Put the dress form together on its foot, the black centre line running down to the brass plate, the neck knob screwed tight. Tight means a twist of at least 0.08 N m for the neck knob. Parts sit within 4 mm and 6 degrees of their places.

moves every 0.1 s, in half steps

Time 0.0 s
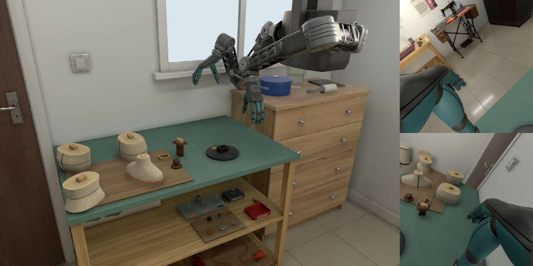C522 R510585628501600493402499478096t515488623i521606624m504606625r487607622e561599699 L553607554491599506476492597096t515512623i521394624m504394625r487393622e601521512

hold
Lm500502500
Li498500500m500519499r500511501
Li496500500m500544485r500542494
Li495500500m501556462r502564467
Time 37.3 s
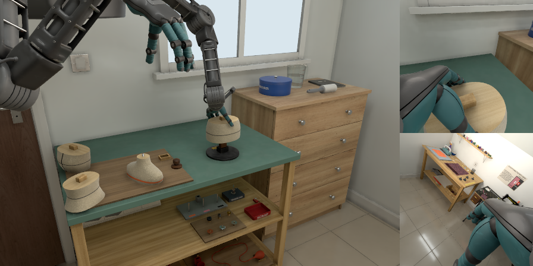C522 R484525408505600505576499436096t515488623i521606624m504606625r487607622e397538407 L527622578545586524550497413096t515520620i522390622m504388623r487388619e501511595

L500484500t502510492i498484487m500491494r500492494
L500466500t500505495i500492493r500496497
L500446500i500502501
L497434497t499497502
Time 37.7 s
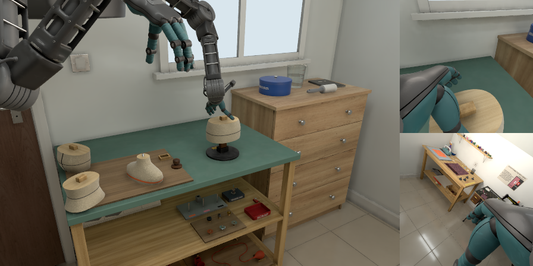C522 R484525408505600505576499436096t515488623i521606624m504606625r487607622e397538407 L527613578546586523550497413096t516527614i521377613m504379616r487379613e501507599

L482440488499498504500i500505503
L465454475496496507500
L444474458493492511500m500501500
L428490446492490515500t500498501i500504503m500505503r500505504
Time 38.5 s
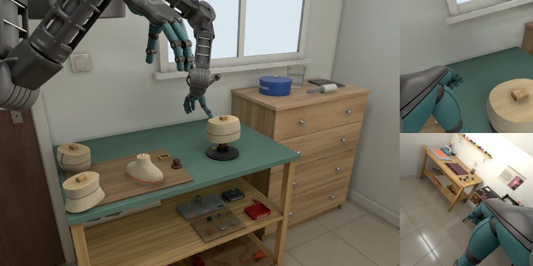C522 R484525408505600505576499436096t515488623i521606624m504606625r487607622e397539406 L501606558528595517559497419096t515521618i521385619m504385620r487386618e502507598

L416514437488490516500t500498501
L414516439488490516500t500497501
L416518437488490518500t500497502
L416518437488490518500t500494502i500504502m500503501
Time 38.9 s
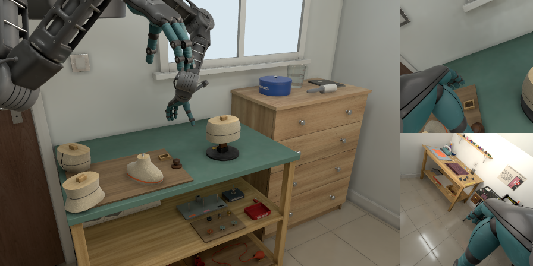C522 R484525408505600505576499436096t515488623i521606624m504606625r487607622e397539406 L480610542513599509566498425096t515518620i521389621m504388622r487388619e500515592

L416518437486490515500t500499501i500500501m500501500
L416516437486492515500i500499500
L416516437486492515500
L416516439486490515500
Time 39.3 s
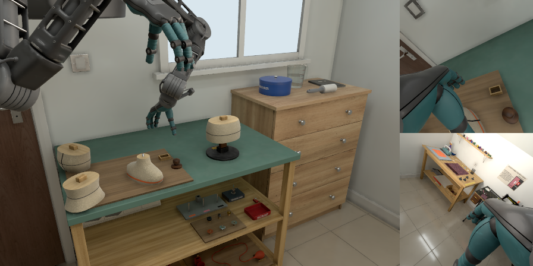C522 R484525408505600505576499436096t515488623i521606624m504606625r487607622e397539406 L460613528502600500571499430096t515517620i521389622m504389622r487388619e497523585

L416518439486490515500
L416518439484492515500
L416516437485490513500
L416516439485490513500
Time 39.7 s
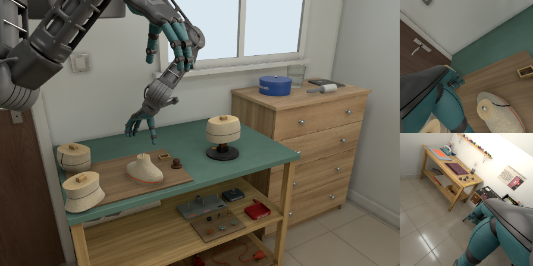C522 R484525408505600505576499436096t515488623i521606624m504606625r487607622e397539406 L442617514492599489576499435096t515517620i521389621m504389622r487388619e490531578

L414518439484492515500
L414518439485492513500
L416518439483490512500
L416518439483490512500
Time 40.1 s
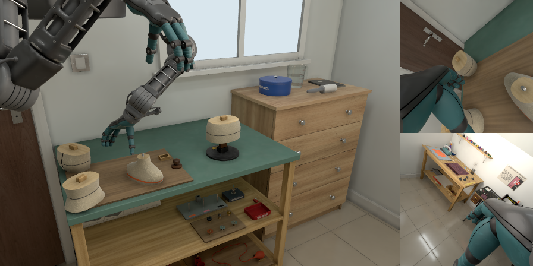C522 R484525408505600505576499436096t515488623i521606624m504606625r487607622e397539406 L423621500483596476581499441096t515517620i521389621m504389622r487388619e482539570

L415518441483492512500
L414516439483492512500
L415516441483490512500
L421516442485490511500
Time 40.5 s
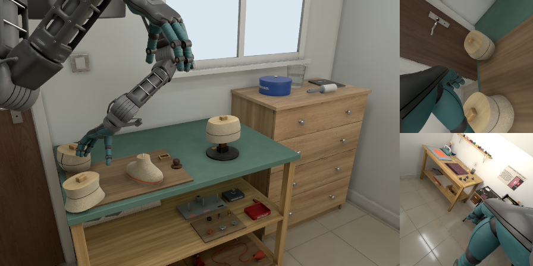C522 R484525408505600505576499436096t515488623i521606624m504606625r487607622e397539406 L404624486477590463585500447096t515517620i521389621m504389622r487388619e470545563

L435514454488494509500
L451510464488496506500
L474506481
L491500496498498501500
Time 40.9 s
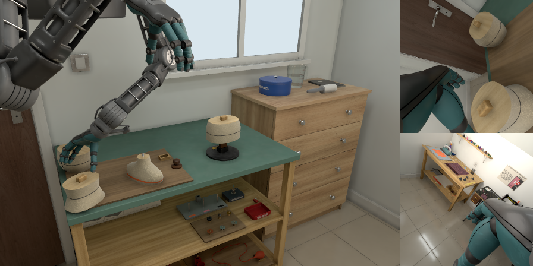C522 R484525408505600505576499436096t515488623i521606624m504606625r487607622e397539406 L394626479475587457586500449096t515517620i521389621m504389622r487388619e463547558

hold
hold
hold
hold
L500510500
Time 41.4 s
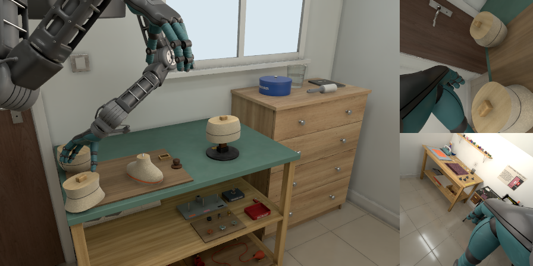C522 R484525408505600505576499436096t515488623i521606624m504606625r487607622e397539406 L395625479475587457586500450096t515517620i521389621m504389622r487388619e463547558

L500520498
L499528498
L498534500
L498542500
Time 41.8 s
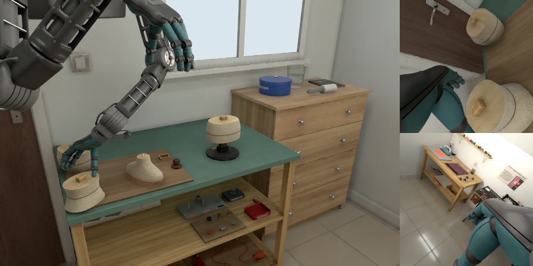C522 R484525408505600505576499436096t515488623i521606624m504606625r487607622e397539407 L395631479475587457586500450096t515517620i521389621m504389622r487388619e460548556

L500548500
L502548500
L502542500t500496502i500507503m500505503r500506502
L500532500t500489504m500511503
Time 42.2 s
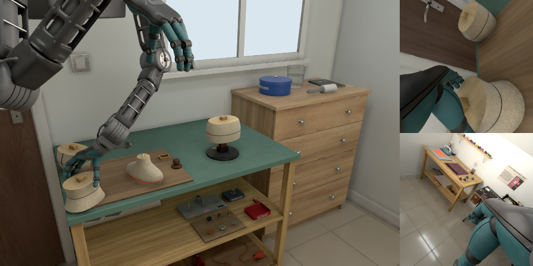C522 R484525408505600505576499436096t515488623i521606624m504606625r487607622e397539406 L395641478475587457586500450096t515517621i521390622m504390623r487389619e456549552

L500522502r500506502
L502512500t500498500i500502501m500498499r500504501
Lt501488502i500509503m500497499
Lt502473503i500519505m500502500
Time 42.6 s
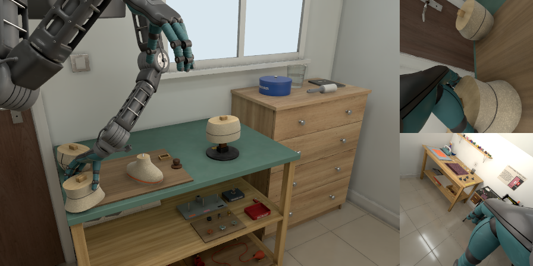C522 R484525408505600505576499436096t515488623i521606624m504606625r487607622e397539407 L394644479474587457586501450096t514510623i520391623m504395624r487396621e454549551

Lt502464502i500525505m500509501
hold
Lt502467502i500526505m500507501r500503500
Li499527505
Li499526505
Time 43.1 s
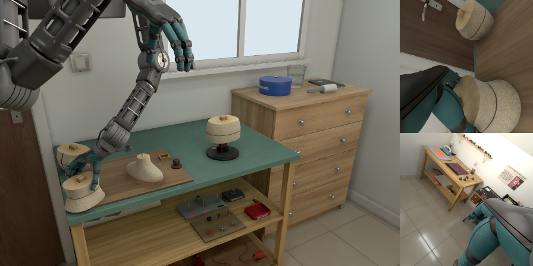C522 R484525408505600505576499436096t515488623i521606624m504606625r487607622e397539407 L394644479475587457586500450093t514505624i521394623m504401625r487398621e455549551

Lt503466502
L500492500i500525506
L500470500
L499442498m500504501r500506501
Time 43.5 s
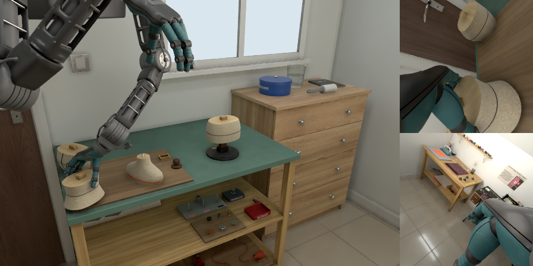C522 R484525408505600505576499436096t515488623i521606624m504606625r487607622e397539406 L395639479475587457586500450096t515507624i522390622m504402626r487399621e456549552

L500420500
L500408500
L500404500i498529506m500503500r500502500
L498414500
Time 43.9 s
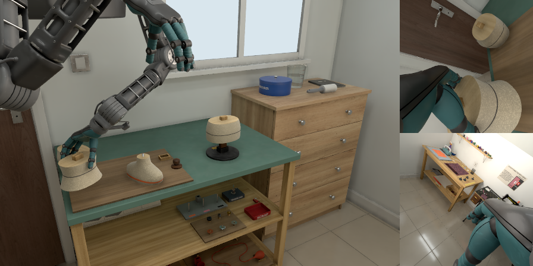C522 R484525408505600505576499436096t515488623i521606624m504606625r487607622e397539407 L395620479475587457586500450096t516507624i521392623m504402626r487400622e464547559

L498432500
L499456498
L500480498
hold
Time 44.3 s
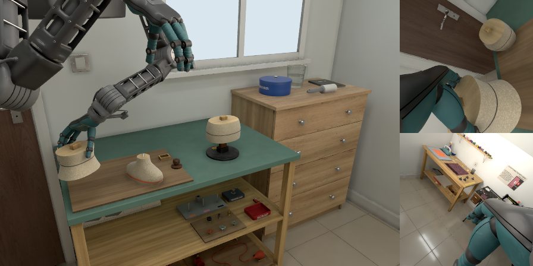C522 R484525408505600505576499436096t515488623i521606624m504606625r487607622e397539407 L395612479475587457586500450095t516507624i521393623m504402626r487400621e467546560

hold
hold
B502502500
B506508499
B511516499
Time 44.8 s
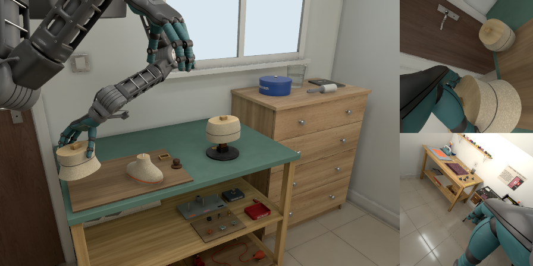C522 R485525409505600505576499435096t515488623i521606624m504606625r487607622e398539407 L396612479475587457586500449095t516507624i521393623m504402626r487400621e469546561

B518524498
B524531498
B529538497
B533544497
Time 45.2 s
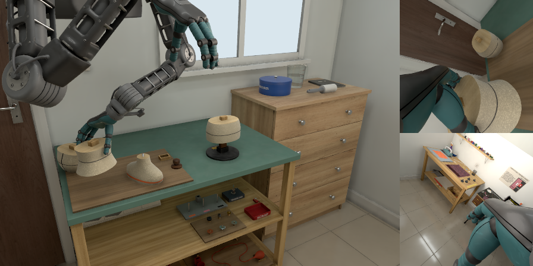C522 R499525416505600505576499435096t515488623i521606624m504606625r487607622e412539415 L410612487475587457586500449095t516507624i521393623m504402626r487400621e483546568

B536548496
B538551496
B539553496
B540554496
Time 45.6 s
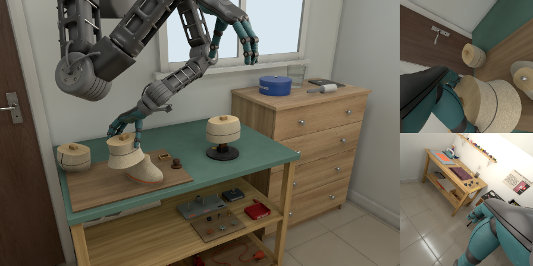C522 R519525427505600505575499434096t515488623i521606624m504606625r487607622e435539428 L431612498474587457585500448095t516507624i521393623m504402626r487400621e508546580

Lt500465502i499527506r501503501 B540553496
B538551496
B534549496
Lr501505501 B531544497
